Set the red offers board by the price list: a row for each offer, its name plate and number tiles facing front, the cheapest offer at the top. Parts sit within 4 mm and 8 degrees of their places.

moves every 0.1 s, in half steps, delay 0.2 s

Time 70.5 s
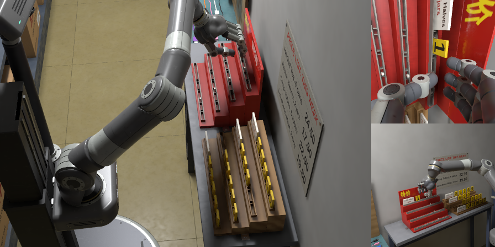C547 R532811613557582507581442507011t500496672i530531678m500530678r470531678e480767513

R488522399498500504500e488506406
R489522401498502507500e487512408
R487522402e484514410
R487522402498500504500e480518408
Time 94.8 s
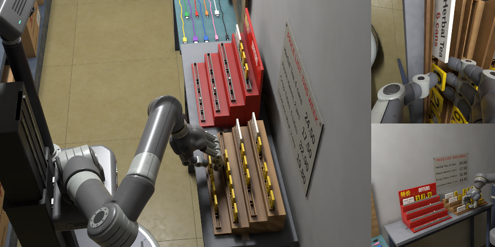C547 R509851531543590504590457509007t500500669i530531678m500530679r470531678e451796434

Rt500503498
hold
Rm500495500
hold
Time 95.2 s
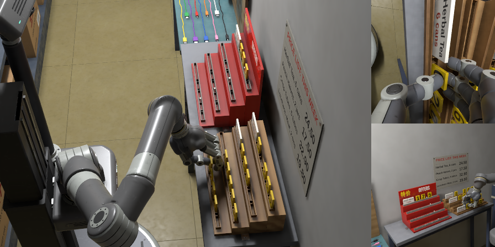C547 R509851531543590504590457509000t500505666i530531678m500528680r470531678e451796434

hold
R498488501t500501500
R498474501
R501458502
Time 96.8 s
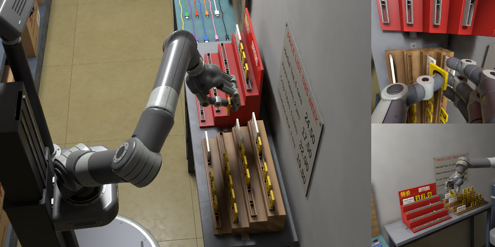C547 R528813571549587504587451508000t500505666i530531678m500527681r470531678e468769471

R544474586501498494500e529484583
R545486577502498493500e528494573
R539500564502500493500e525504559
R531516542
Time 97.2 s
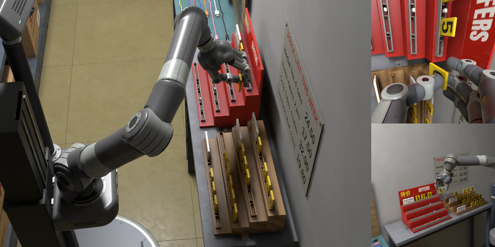C547 R537808589551586504585448508000t500505666i530531678m500527681r470531678e474765490

R523526522
R515524506
R506518501
hold
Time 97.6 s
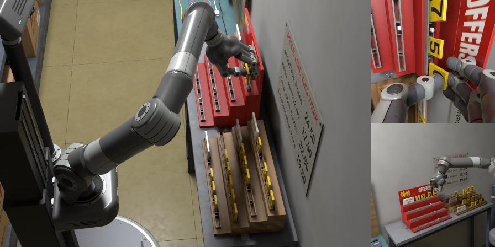C547 R541812593552585504585447508000t500505666i530531678m500527681r470531678e478767496

hold
R500500500
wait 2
R503502500501498494500
R503506500501498492500
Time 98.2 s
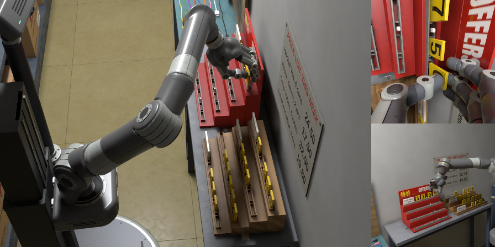C547 R541813593553585505584447508000t500505666i530531678m500527681r470531678e478767496

R500510500501500494500
R500514500
R502516499
R502516499
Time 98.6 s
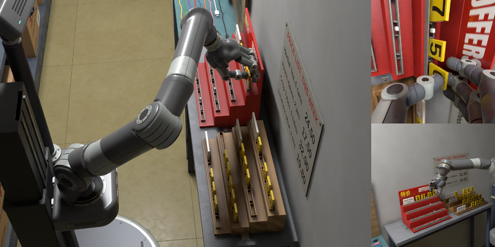C547 R542815593556582505582443508000t500505666i530531678m500527681r470531678e478768495

R500510500
R500504500
hold
hold
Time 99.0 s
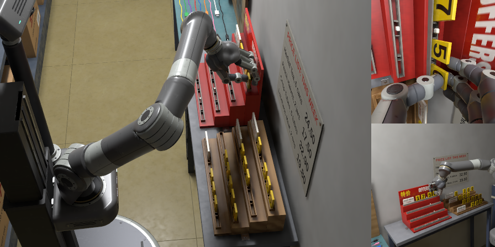C547 R542818593556582505582443508000t500505666i530531678m500527681r470531678e479769494

Rt500488507m500504500
Rm500505500
Rt500488507
Rt500489505m500501500
Rt500496502m500499500
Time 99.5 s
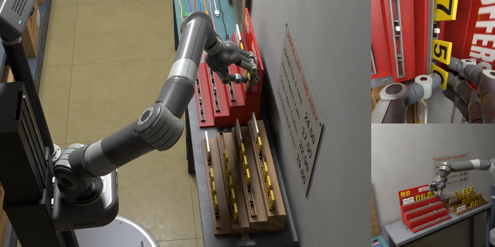C547 R542818593556582505582443508010t500497672i530531678m500530681r470531678e479769494

Rt500499500m500498500
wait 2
Rt500501500
Rt500501500
hold
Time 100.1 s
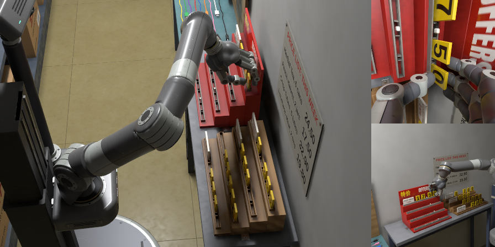C547 R542818593556582505582443508013t500492674i530531678m500529681r470531678e479769494

hold
R500484500
R499466498
R494450499e488486504
R492438499t500499500m500500499e485482507
R493422498499500506500m500502499e477474516
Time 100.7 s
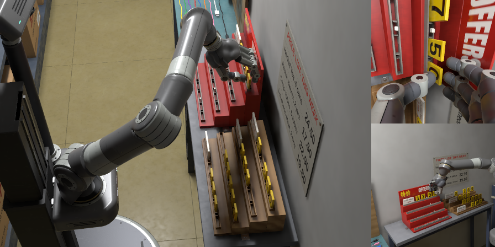C547 R541811593556582505582443508013t500493674i530531678m500529681r470531678e477766495

R494410492499500508500m500503499e471470521
R500422469498500510500m500503499e470476504
R504444442499500511500e474484480
R511480422499500511500m500500499e483498454
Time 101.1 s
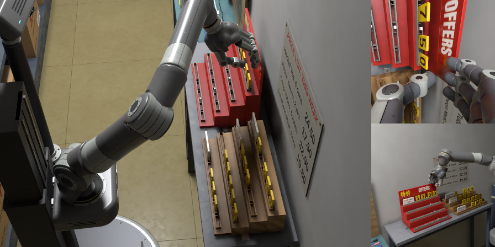C547 R540792588551586505585449509016t500492674i530531678m500531680r470531678e471761497

R515512413498500510500e492512439
R517534414499500511500m500499499
R516544418499502511500
R513554425498502510500
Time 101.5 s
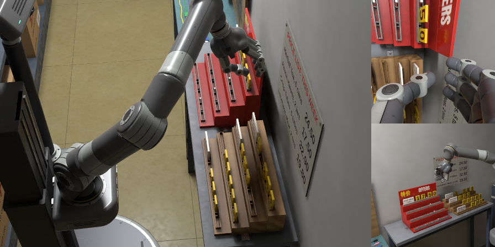C547 R543795569544590505589456509016t500492674i530531678m500531679r470531678e469763485

R514564435499500511500e507532448
R512574449499500511500e517538458
R511582466499500511500e519536469
R507582484499500511500e522532482
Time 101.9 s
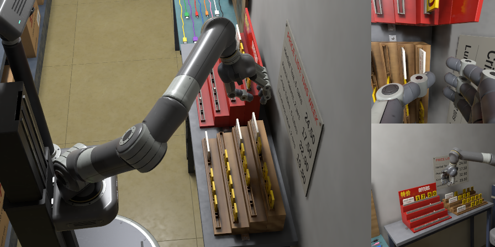C547 R546808557537593504592462509015t500492674i530531678m500531678r470531678e470770473

R505576493498502510500e525530493
R502562499498500507500e521526494
R500548500e514522491
R500534500500500500500
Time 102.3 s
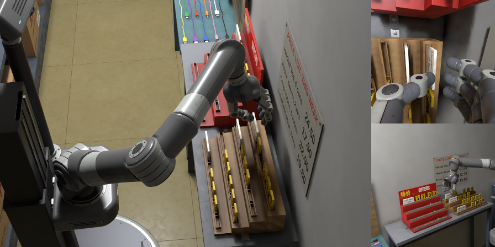C547 R547825555531595503595469509015t500492674i530531678m500531678r470531678e475776470

R500524500
R498516501
R500508500
hold
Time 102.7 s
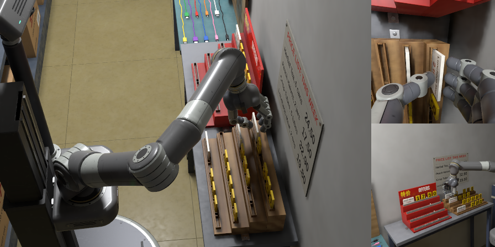C547 R547831555531595503595469509015t500492674i530531678m500531678r470531678e476779469

hold
Rt500509495m500496500
Rm500497501
Rm500497501
Rm500497501
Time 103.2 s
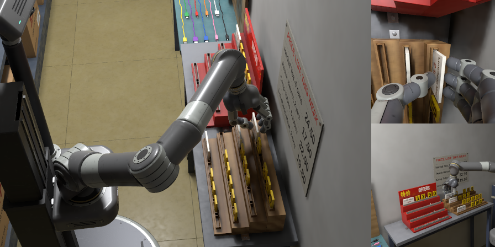C547 R547831555531595503595469509008t500497671i530531678m500528679r470531678e476779469

Rm500497501
Rm500496500
Rm500495500
Rm500495499
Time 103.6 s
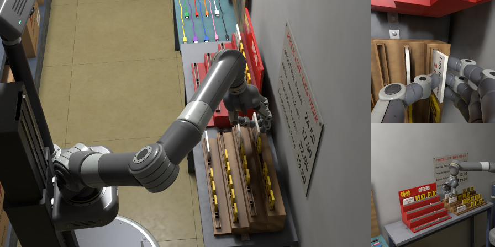C547 R547831555531595503595469509002t500500669i530531678m500526680r470531678e476779469

Rm500495500
Rt500501500
Rt500500501
Rm500496499
hold
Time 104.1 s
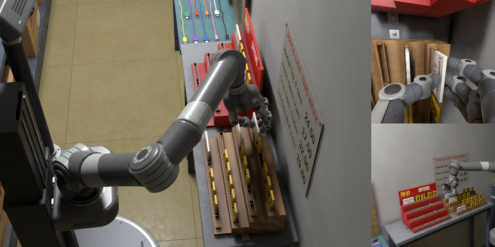C547 R547831555531595503595469509001t500500670i530531678m500524681r470531678e476779469

R500490500
R500476500
R500456500
R500440500e489476514
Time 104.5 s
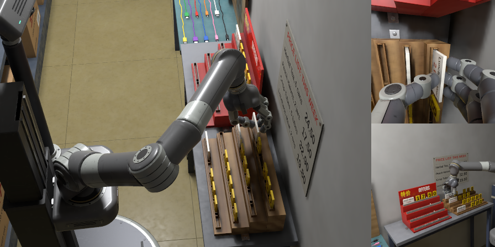C547 R547830555531595503595469509001t500499670i530531678m500523681r470531678e475778469

R500422500e485470520
R498410504e480460529
R494408521e483458542
R490418542499500498500e490462554
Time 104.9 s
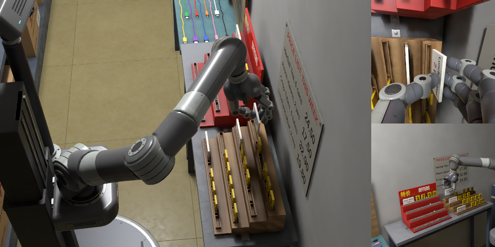C547 R547815555531595503595469509001t500499670i530531678m500523681r470531678e472771474

R486444565
R480468586
R479488595500500497500e516490567
R477502596e521498563
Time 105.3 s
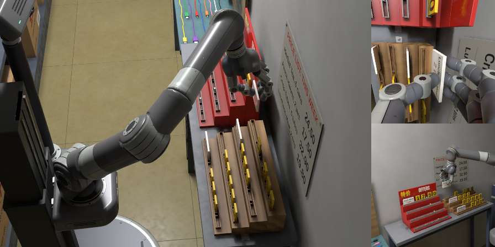C547 R544800566531595503595469509001t500499670i530531678m500523681r470531678e471763488

R479510595e520502566
R479512597e520504569
R477512596e518506570
R477512596500500497500e516508570
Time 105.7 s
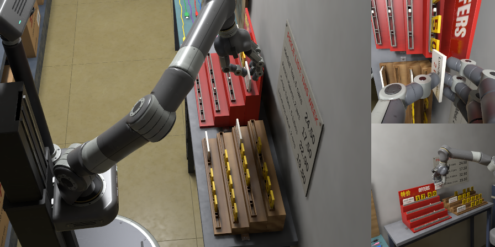C547 R539800588532595503594468509001t500499670i530531678m500523681r470531678e476764503

R477514596e514510574
R477514596e509512575
R477514596e504516577
R477514596503500497500e502518581
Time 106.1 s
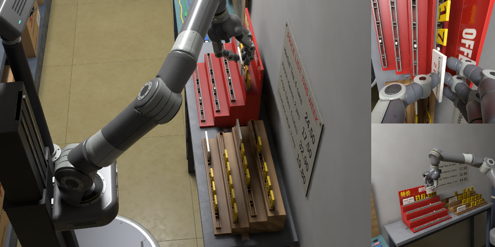C547 R534803609532595502594468509001t500499670i530531678m500523681r470531678e478765521

R477516596e499520581
R478518593e496524583
R479526592e493528583
R481534588500500497500e492532579
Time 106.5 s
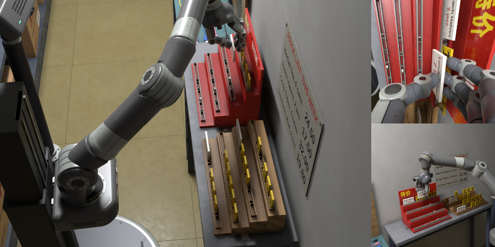C547 R528807633533594503594467509001t500499670i530531678m500523681r470531678e478770541

R483542574
R487548557
R494546533
R497540515502498499500
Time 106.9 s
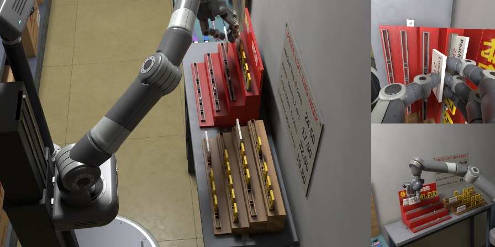C547 R524816650533594502594466509001t500499670i530531678m500523681r470531678e476777556

R498526504
R500516500
hold
hold
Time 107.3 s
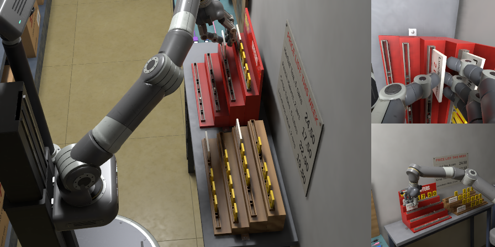C547 R524823652534594503594466509001t500499670i530531678m500523681r470531678e478779556

hold
R499508498
R499516498
R502518499
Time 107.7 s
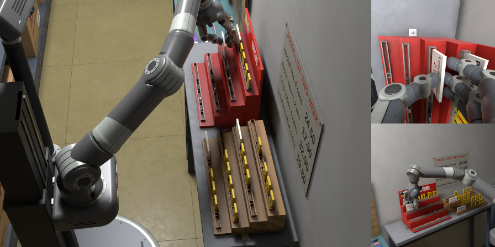C547 R524824652534594503594466509001t500499670i530531678m500523681r470531678e479779556

R502516499
R500510500
hold
hold
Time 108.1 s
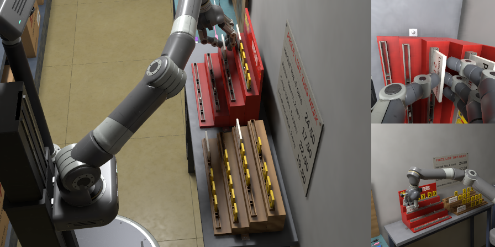C547 R524827652534594503594466509001t500499670i530531678m500523681r470531678e480780555

hold
Rt500491505m500505500
Rt500488506m500504500
Rt500488505
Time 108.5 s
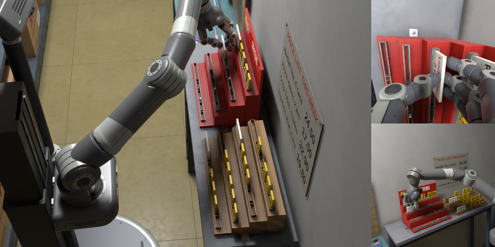C547 R524827652534594503594466509005t500496672i530531678m500525680r470531678e480780555

Rt500495502m500503499
Rt500500499m500503499
Rt500503498m500503499
Rm500503499
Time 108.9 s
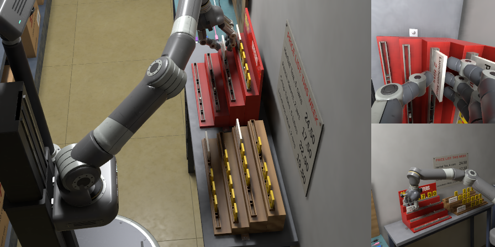C547 R524827652534594503594466509016t500488676i530531678m500528680r470531678e480780555

hold
Rm500501499
Rm500500499
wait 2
R499484498e498500501
R499468496
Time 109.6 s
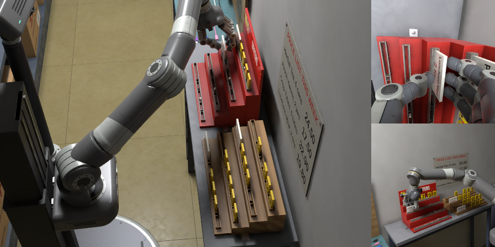C547 R524827652534594503594466509016t500491674i530531678m500530678r470531678e480780555

R499462483
R498464463
R497478433
R495494409e523474399
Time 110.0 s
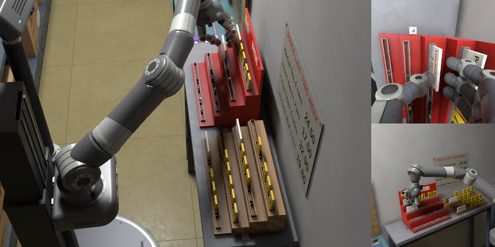C547 R524819646534594503593466509016t500491674i530531678m500530678r470531678e479777552

R493504397e524480387
R493510397500500503500e514484391
R492512398e508488396
R495512399e503492399
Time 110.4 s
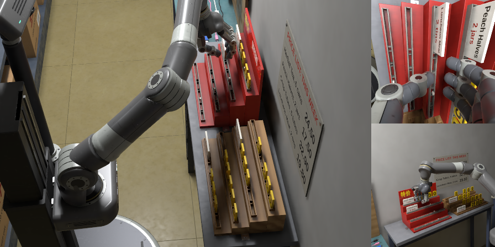C547 R522821624534594504593465509016t500491674i530531678m500530678r470531678e483772528

R493514400e499496400
R493516400e494500401
R495516399e490502402
R493514397e484506405
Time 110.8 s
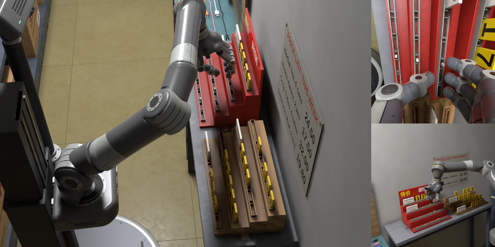C547 R521823604534594504593465509016t500491674i530531678m500530678r470531678e483771504

R492514398498500504500e480510406
R493514400e477514408
R495514399e472516409
R495516399e466520411
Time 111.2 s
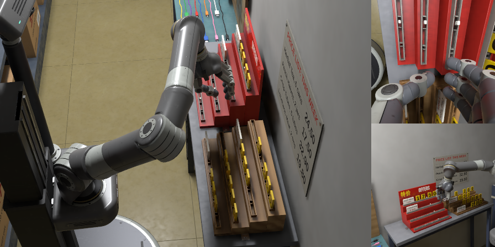C547 R519826581533594504594466509016t500491674i530531678m500530678r470531678e479773482

R493516400e462522412
R493514400e457524416
R495514399500502503500e451526418
R495514399e447526422
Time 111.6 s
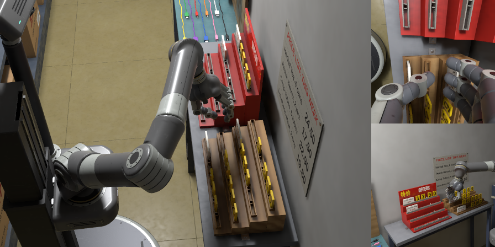C547 R518830559533594504594466509016t500491674i530531678m500530678r470531678e470778462

R493514400e443528427
R493514400497500503500e439530431
R493516400
R494514401
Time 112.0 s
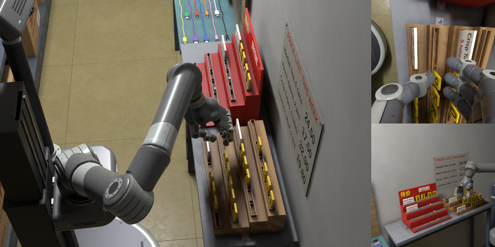C547 R516833536532595504594468509016t500491674i530531678m500530678r470531678e457786444

R493514400
R493516400e426536450
R494518401e428538456
R496522403500500503500e427532464
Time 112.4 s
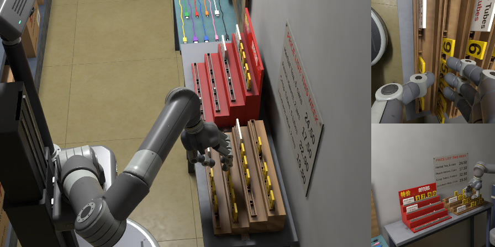C547 R515836514532595504594468509016t500491674i530531678m500530678r470531678e440793431

R493526413e433528472
R494530430e448530478
R497536458
R499538483
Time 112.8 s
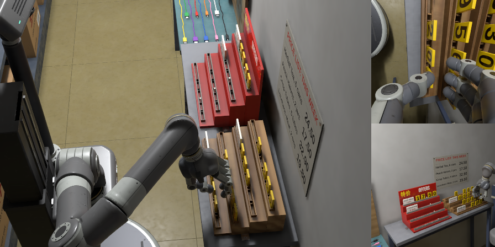C547 R514842495531595504595469509016t500491674i530531678m500530678r470531678e425801424

R501532494
R502524499
R500516500
R498508501
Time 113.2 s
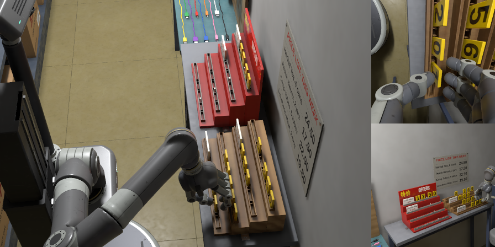C547 R514849492531595504595469509016t500491674i530531678m500530678r470531678e424805422

hold
R501500502
hold
R500500500
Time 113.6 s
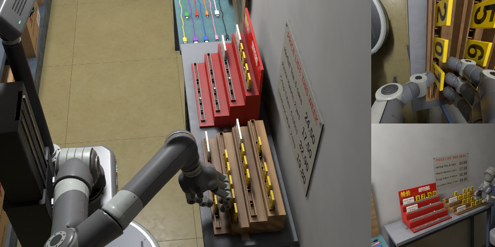C547 R514850492531595503595469509016t500491674i530531678m500530678r470531678e424805422

Rt500510495m500497501
hold
Rm500497501
Rm500497501
Rm500497501
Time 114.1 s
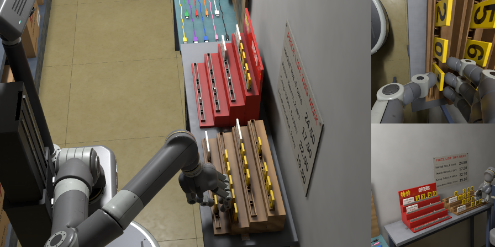C547 R514850492531595503595469509007t500498670i530531678m500528679r470531678e424805422

Rt500501499m500496501
Rm500495500
Rm500495499
Rm500494499
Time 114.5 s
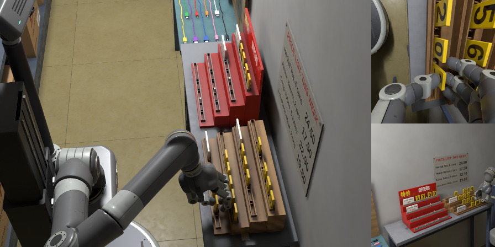C547 R514850492531595503595469509002t500500669i530531678m500525680r470531678e424805422

Rt500500501
hold
Rt500500502
hold
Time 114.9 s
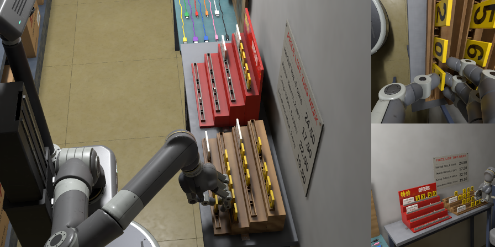C547 R514850492531595503595469509001t500499671i530531678m500523680r470531678e424805422

R500500500
R500490500
R500476500
R500458500e504482507
R501444504e506472511
R503434529e522458521
